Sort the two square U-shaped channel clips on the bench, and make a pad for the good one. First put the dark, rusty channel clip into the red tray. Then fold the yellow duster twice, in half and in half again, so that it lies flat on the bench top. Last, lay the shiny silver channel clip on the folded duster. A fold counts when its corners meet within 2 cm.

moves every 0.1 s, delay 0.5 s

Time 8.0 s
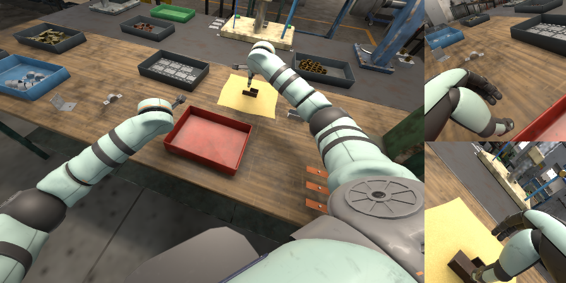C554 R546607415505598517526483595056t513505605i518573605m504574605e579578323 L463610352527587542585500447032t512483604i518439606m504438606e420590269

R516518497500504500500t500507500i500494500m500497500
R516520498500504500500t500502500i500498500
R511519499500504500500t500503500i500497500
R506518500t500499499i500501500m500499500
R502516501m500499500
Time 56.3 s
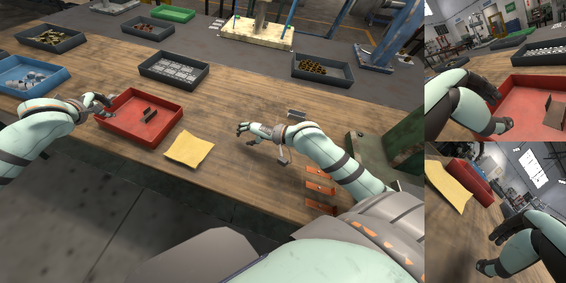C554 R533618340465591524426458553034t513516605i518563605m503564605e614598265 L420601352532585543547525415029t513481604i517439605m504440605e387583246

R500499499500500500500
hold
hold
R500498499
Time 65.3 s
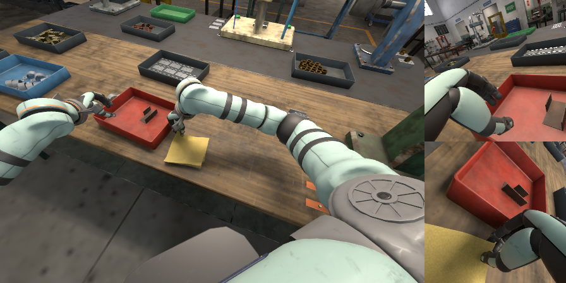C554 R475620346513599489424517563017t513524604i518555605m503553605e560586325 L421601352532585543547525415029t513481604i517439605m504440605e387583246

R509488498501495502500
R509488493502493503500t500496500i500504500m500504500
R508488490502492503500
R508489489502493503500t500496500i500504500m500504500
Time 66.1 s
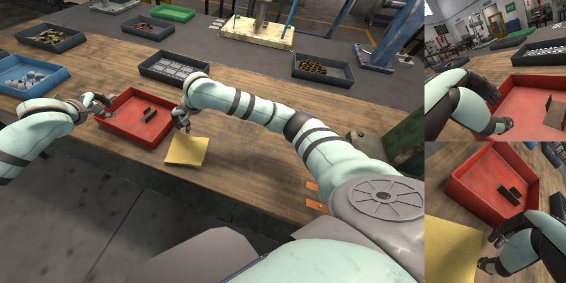C554 R480615346511599492419513557028t513519605i518560605m503560605e566584324 L421601352532585543547525415029t513481604i517439605m504440605e387583246

hold
hold
R500499495500498501500t500497500i500503500m500503500
R500500491500497501500
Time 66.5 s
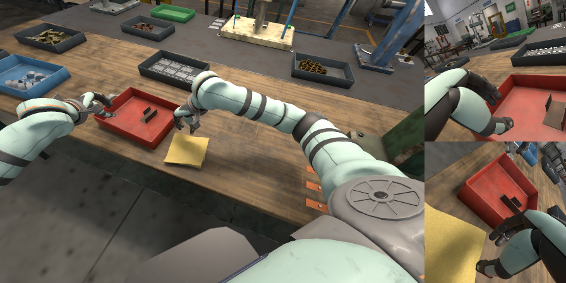C554 R482612343508600496414509550035t512516605i518563605m503563605e570584324 L420601352532585543547525415029t513481604i517439605m504440605e387583246

R501501489500496501500t500495500i500505500m500505500
R501501489501496501500t500498500i500502500m500502500
R500501489501496501500t500495500i500505500m500505500
R500501489500496501500t500498500i500502500m500502500
R500500489500496501500t501494500i500506500m500506500
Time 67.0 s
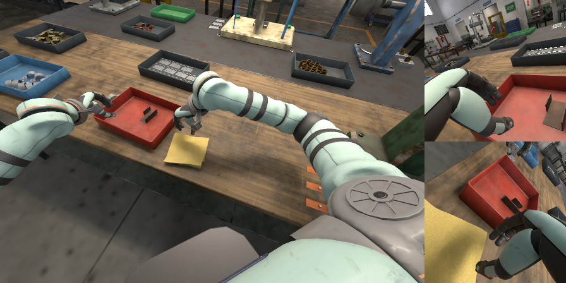C554 R482612341507600496413508548038t512514605i518565605m503565605e571585323 L421601352532585543547525415029t513481604i517439605m504440605e387583246

R500500489500496501500t501498500i500502500m500502500
R500501490500496501500t500493500i500506500m500506500
R500501489500496501500t500497500i500502500m500502500
R500501489501496501500t500493500i500506500m500506500
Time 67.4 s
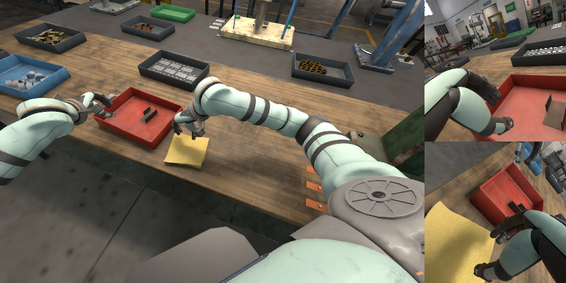C554 R482613337506600497410506543047t512510605i518569605m503570605e572586322 L420601352532585543547525415029t513481604i517439605m504440605e387583246

R500501489501496501500t500497500i500503500m500503500
R501501489500496501500t500494500i500506500m500506500
R501501490500496500500t500497500i500503500m501503500
R500501490500495500500t500494500i500506500m501506500
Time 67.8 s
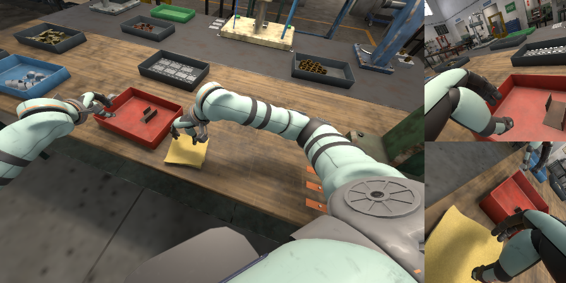C554 R482614333505600498407505537057t513505605i518575605m503575605e573587321 L421601352532585543547525415029t513481604i517439605m504440605e387583246

R500501489500495501500t500497500i500503500m500504500e500507496
R500501489500496501500t500495499i500505499m500506500
R500500490501497501500
R501499494501498501500
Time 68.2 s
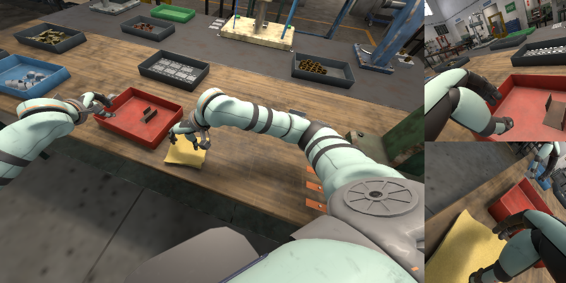C554 R482615328503600499405503532069t513499605i518580606m503580605e574589320 L421601352532585543547525415029t513481604i517439605m504440605e387583246

R501499497
R500499499
hold
R500499499
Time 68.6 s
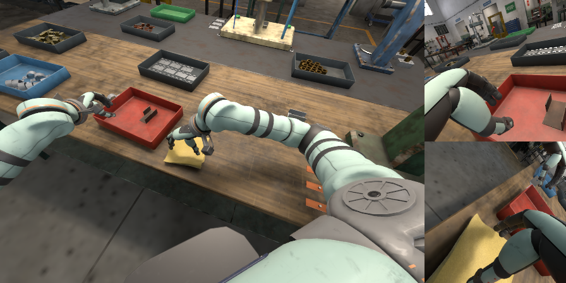C554 R482616324502600499403502525080t512493604i518586605m503586606e575591319 L421601352532585543547525415029t513481604i517439605m504440605e387583246

R500503495
R499507491
R499507489
R499506490
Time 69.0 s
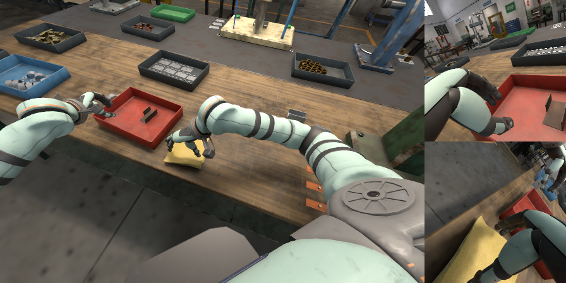C554 R482616323502600500403502524081t512492604i518587605m504587605e575591318 L420601352532585543547525415029t513481604i517439605m504440605e387583246

R498503491
R499502491
R499502492
R499502492
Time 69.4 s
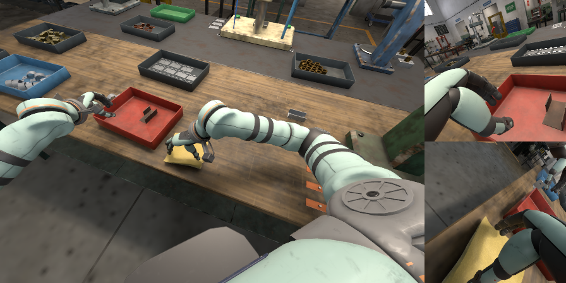C554 R482619320502600500403502524081t512492604i518587605m504587605e575593317 L421601352532585543547525415029t513481604i517439605m504440605e387583246

R500502492
R500502492
R499503493
R499504494
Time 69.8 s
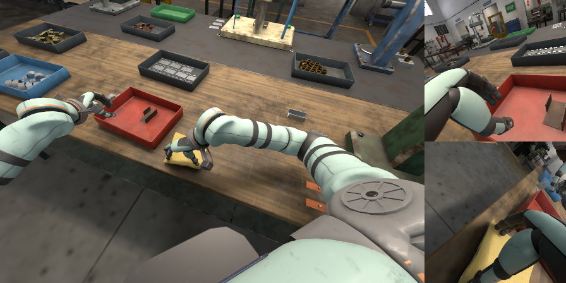C554 R481621317502600500403502524081t512492604i518587605m504587605e574595316 L420601352532585543547525415029t513481604i517439605m504440605e387583246

R500502496
hold
hold
hold
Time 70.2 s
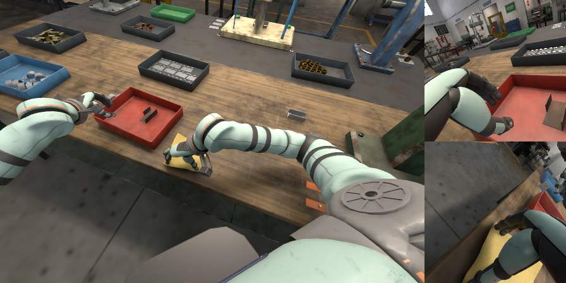C554 R481622314502600500403502524081t512492604i518587605m504587605e574597315 L420601352532585543547525415029t513481604i517439605m504440605e387583246

R501490499m500499500
R501481500t500502501i500497501m500497500
R502479505t500505501i500495501m500499500
R505483511500501500500m500498500
R508489515500503500500t500502500
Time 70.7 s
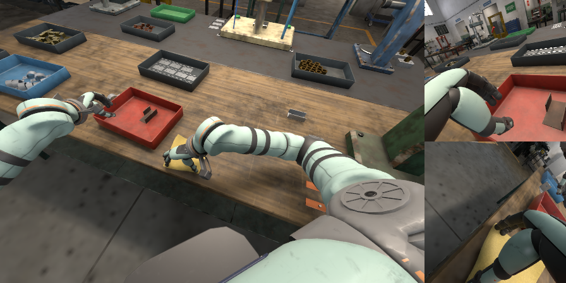C554 R480623313501600500403501524081t512492604i518587605m503588605e573598314 L420601352532585543547525415029t513481604i517439605m504440605e387583246

R508494516500503500500t500510502i500493501m500495500e508496499
R508496516500502500500t500502500i500497500e508498498
R508497516500502501500i500497499m500495500
R508497517500503501500i500499499m500495500
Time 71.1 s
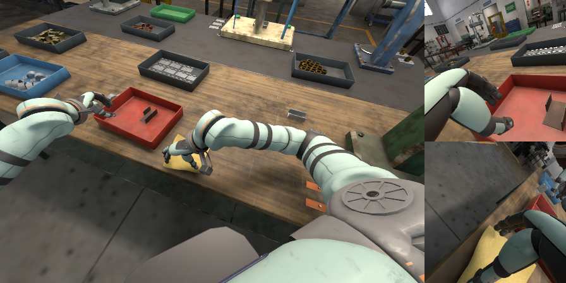C554 R481616315502600500403501524078t512494605i518583606m503586605e574592318 L421601352532585543547525415029t513481604i517439605m504440605e387583246

R508497517501503500500t500501499i500497500m500495500
R508497516501503500500i500497500m500495500
R509496516t500505500i500495500m500495500
R508496516500502500500m500495500
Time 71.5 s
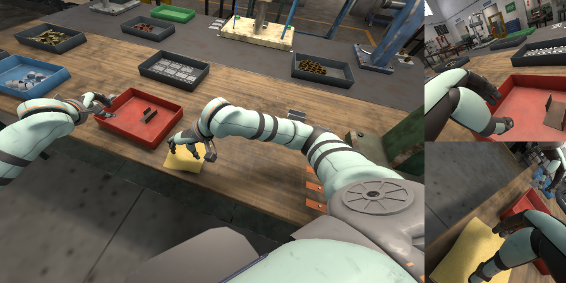C554 R484614323501600500404501528067t512501606i518578606m503582605e578591318 L420601352532585543547525415029t513481604i517439605m504440605e387583246

R507497515500503501500t500503500m500497500
R505498509t500503500
R502498502t500503500
Rt500501500i500498500m500499500
